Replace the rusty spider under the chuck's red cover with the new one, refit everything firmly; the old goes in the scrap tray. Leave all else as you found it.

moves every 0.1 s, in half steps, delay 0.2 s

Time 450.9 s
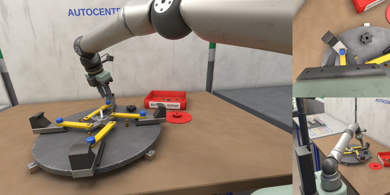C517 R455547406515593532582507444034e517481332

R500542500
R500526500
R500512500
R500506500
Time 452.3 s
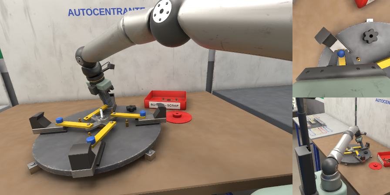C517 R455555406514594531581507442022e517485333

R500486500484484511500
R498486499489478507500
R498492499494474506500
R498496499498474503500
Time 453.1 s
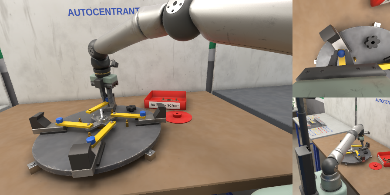C517 R455552406498599517594507466022e525481338

hold
hold
hold
R501504498
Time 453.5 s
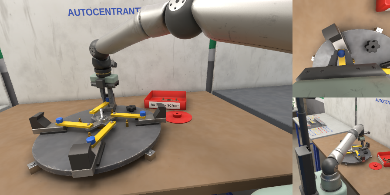C517 R455552406497598517596507475022e525480339

R501510498499498502500
R500514500
R500514500
R500514500
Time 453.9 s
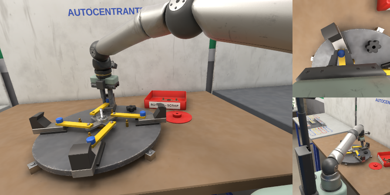C517 R455554406497599517597508475022e526481339

R500510500
hold
hold
R500502500500500500510
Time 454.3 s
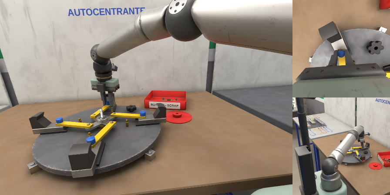C517 R455556406497599517597507475022e526482339

R500502500500500500508
hold
hold
R500496500
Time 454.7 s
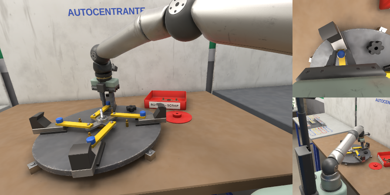C517 R455557406497598517597507475030e526482339

R502468508
R505442515
R503458511
R500488504
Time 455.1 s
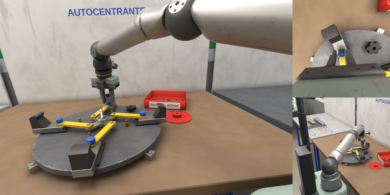C517 R456550407497598517597508475030e526481339

hold
hold
R500500500500500500470
hold
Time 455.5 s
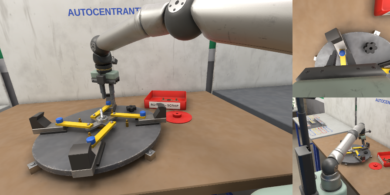C517 R456549408497599517597507475030e525481339

hold
hold
R500502500
R500514500
R502526501
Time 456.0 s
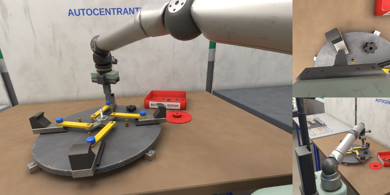C517 R456549408497599517597507475000e525481339

R501534503
R501536503
R501538503
hold
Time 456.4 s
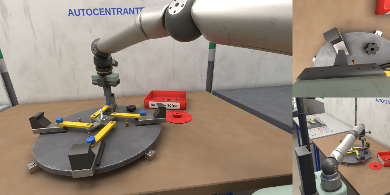C517 R456551408496598517597508475000e525482339

hold
R501504503
R501472503
R502450501
R505448499500500500540
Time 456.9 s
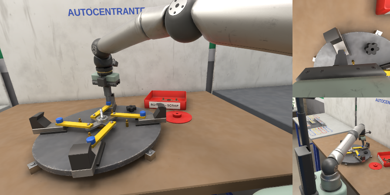C517 R456551408497599516597507475000e525482339

R533468496498500499540
R569486490497500498540
R593498489495500497531
R597512486491500495500
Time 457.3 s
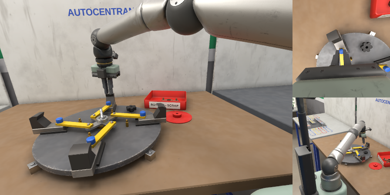C517 R461542408497599516597506475040e533470340

R597518486490500494500
R599516488491500495500
R599516488493500496500
R597516486494500499500
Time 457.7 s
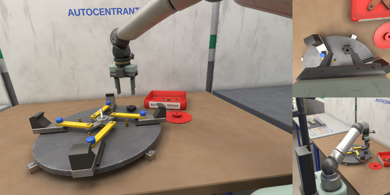C517 R483544405501599510597502475058e548457341

R597516486495500501500
R597516486495500501500
R597518486495500501500
R594524487495500501500
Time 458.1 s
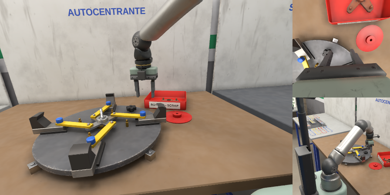C517 R505548402501600506597500475058e563448340

R591538490493500500500
R583548490495500501500
R566548491496500500500
R549538492497500501500
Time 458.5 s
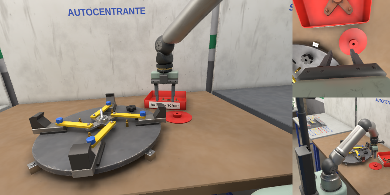C517 R525555399500600502597500475058e575446341

R525524497
hold
hold
hold
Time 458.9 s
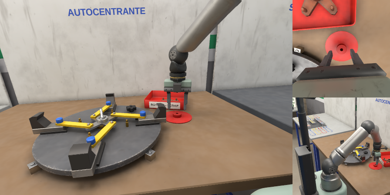C517 R534562398499600500597501475058e579447342

R501522498
R500542500
R498540499
R500524500
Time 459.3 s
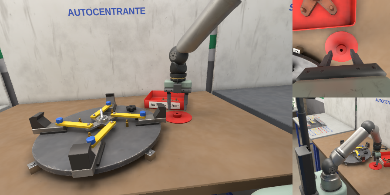C517 R534566398500600500597500475058e578450343

R500512500
R499506502
R500502500
hold
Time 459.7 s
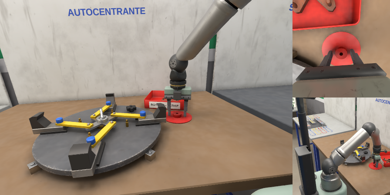C517 R534570398500600500597500475058e577452345

R500500500500500500460
R500500500500500500460
R500500500500500500460
R500500500500500500490
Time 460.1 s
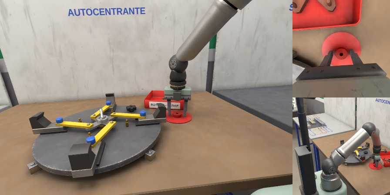C517 R534570398500600500597500475039e577452345

R500496500500500500490
R500476500500500500490
R500450500
R500428500
R497416498
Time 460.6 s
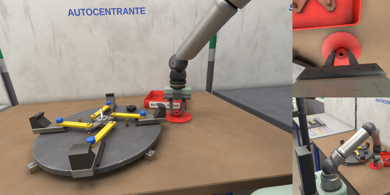C517 R534567398500600500597500475039e578449343

R481412493
R463418484
R439436477
R418454469
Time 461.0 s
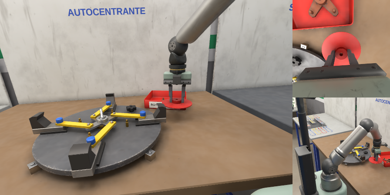C517 R531549397500600500597501475039e578440336

R407476464
R403492462
R403500462
R403500462
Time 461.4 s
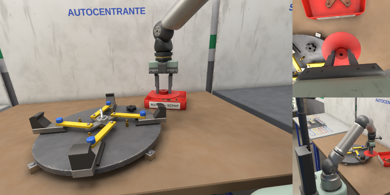C517 R513540390500600500597500475039e568439333

R403498462
R403500462
R401500463
R402500461
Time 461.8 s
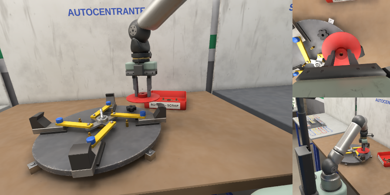C517 R491540381500600500597500475039e555443333

R403498462
R408500463
R418506469
R437510476
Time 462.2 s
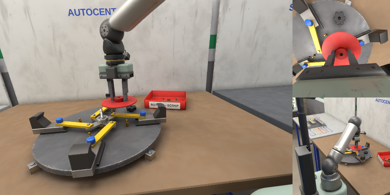C517 R470540373500600500597500475039e541449331

R468508487
hold
R502498501
hold
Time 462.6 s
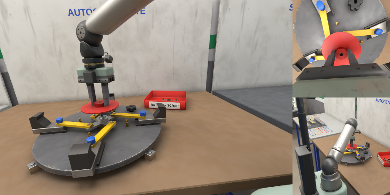C517 R458543368500600500597500475039e535453331

hold
R500502500
R500506500
R500510500
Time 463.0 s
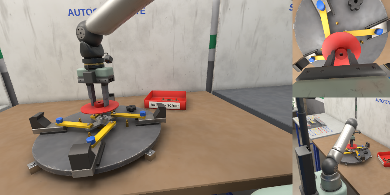C517 R459543368500600500597500475039e535453331

R500512500
R500510500
R500508500
R500506500
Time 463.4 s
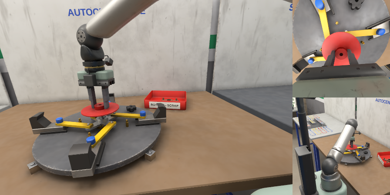C517 R458545368500600500597500475039e535454331

hold
hold
hold
R500516500
R500534500
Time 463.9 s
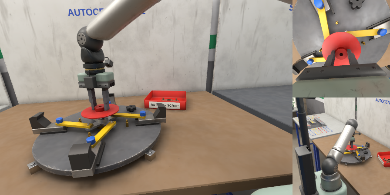C517 R458546368500600500597500475039e534455331

R500532500
R500516500
hold
hold
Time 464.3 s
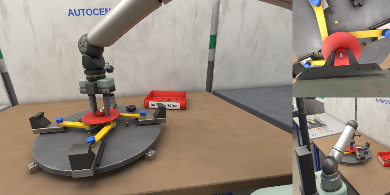C517 R458552369500600500597500475039e533457333

hold
R500500500498500499517
hold
hold
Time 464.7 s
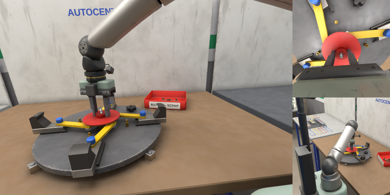C517 R458553369500600500597500475040e533458333

hold
R500478500
R500440500
R513434517502492501500
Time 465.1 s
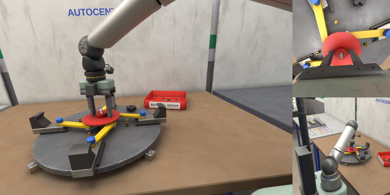C517 R458552369500600499597500475056e533457332

R535468547500480500500
R553504570500470500500
R559520580500464500500
R562526582500464500500
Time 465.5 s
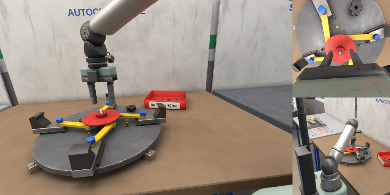C517 R463543375500600500599500485056e539455335

R561530584500464500500
R555528575500466500500
R545530560500472500500
R530524539500482500500
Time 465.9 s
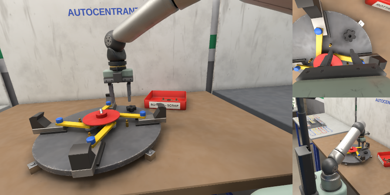C517 R477548394500600500599500513056e547462344

R513512517
R501502503
hold
hold
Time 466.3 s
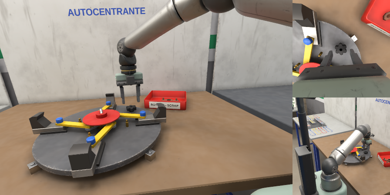C517 R482552401500600499597500524056e549466346

hold
R498524499
R498548499
R498544499
R500526500
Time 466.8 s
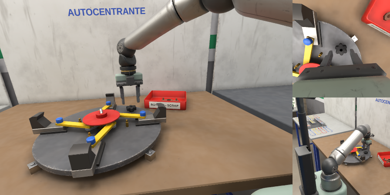C517 R482556401500600499597500524056e548468347

R502512501
R502506501501500498460
R500502500501500498460
R500500500500500500460
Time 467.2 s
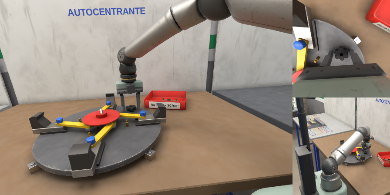C517 R482561401500600500597500524054e547470347

R500500500500500500490
R500498500500500500490
R500490500500500500490
R500476500
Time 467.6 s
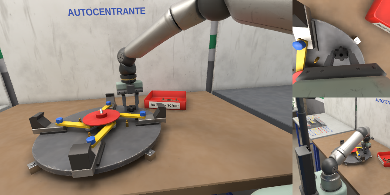C517 R482561401501600500597499524042e547470347

R500452500
R496434495500498500500
R478438470499486502500
R457452444499472502500
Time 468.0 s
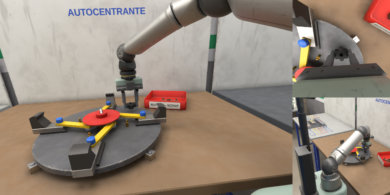C517 R482554401501600500597499524042e548465346

R445466425500466500500
R440474417500462500500
R437478415500460500500
R439484419500460500500
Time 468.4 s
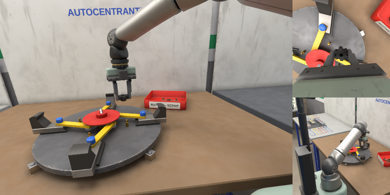C517 R472544387500600500590500544042e545458340

R448496431500466500500e476500485
R461508446500474500500e481506493
R480510471500486500500
hold
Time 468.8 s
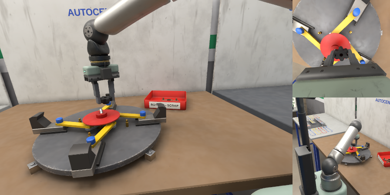C517 R460542371500600500574500567042e539457337

R500500500
hold
R500500500
R502504501
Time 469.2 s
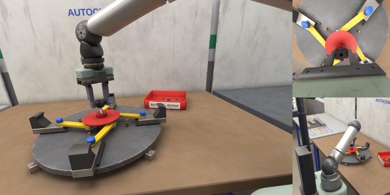C517 R458542368500600500571500570042e539457336

R502510501
R502512501
R500514500
R500516500
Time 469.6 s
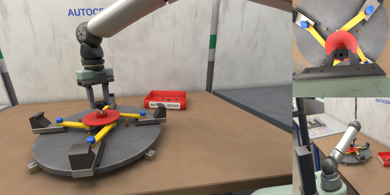C517 R459544368500600500571500570042e539458337

R500516500
R500510500
hold
hold
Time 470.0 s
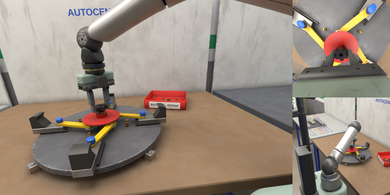C517 R459547368500600500571500570042e538459337

R500504500500548500500
R500504500500596500500
R500504500500610500500
R500504500500610500500
R500504500500612500500
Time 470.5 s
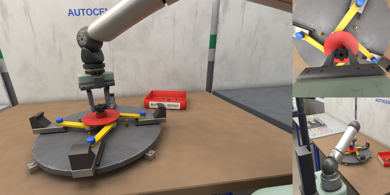C517 R459547368500600500595500531042e536457334

R500504500500614500500
R498504499500612500500
R498504499500612500500
R497504501500612500500
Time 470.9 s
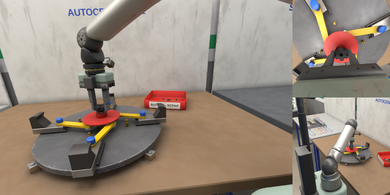C517 R459547368500600500586500449042e532454329

R497504501500612500500
R497504501500612500500
R497504501500612500500
R497504501500612500500
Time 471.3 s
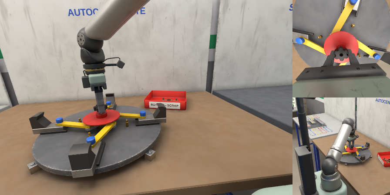C517 R459547368500600500518500402042e529452324

R497504501500612500500
R497504501500614500500
R497504501500612500500
R499504502500612500500
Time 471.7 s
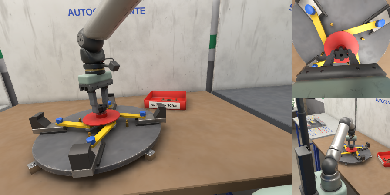C517 R459547368500600500438500422042e525451319

R499504502500612500500
R499504502500612500500
R499504502500612500500
R499504502500614500500
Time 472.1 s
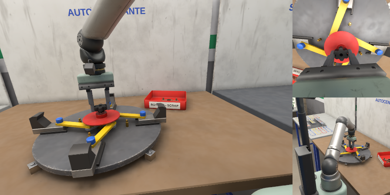C517 R459547368500600500400500495042e520451314

R499504502500614500500
R499504502500612500500
R499504502500612500500
R499504502500612500500
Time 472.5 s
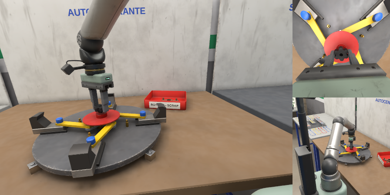C517 R458547368500600500431500572042e516451309

R499504502500612500500
R499504502500612500500
R499504502500604500500
R499504502500566500500
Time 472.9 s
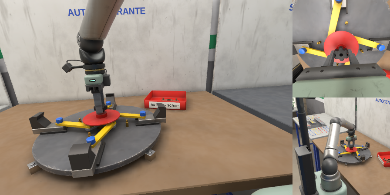C517 R458547368500600500508500600042e512453304

R500504500500524500500
hold
hold
R500502500500500500513
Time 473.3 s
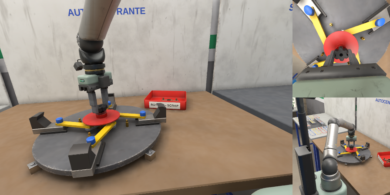C517 R458547368500600500546500589042e510454302

R500500500500492500500
R499498502500452500500
R499498502500410500500
R500500500500390500500
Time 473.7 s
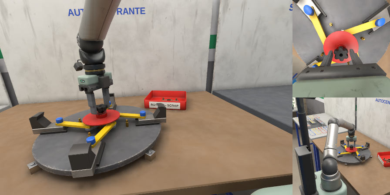C517 R459547368500600500540500592055e511454303

R498500499500386500500
R500500500500386500500
R500500500500388500500
R500498500500388500500
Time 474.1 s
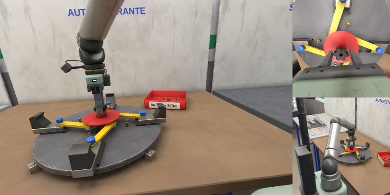C517 R458547368500600501458500591055e516452308

R500500500498386499500
R500500500498386499500
R500500500500388500500
R500500500500388500500
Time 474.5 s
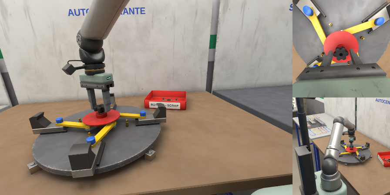C517 R458547369500600500401500516055e520451314

R500502500500386500500
R500502500500386500500
R501500498500388500500
R500500500498388499500
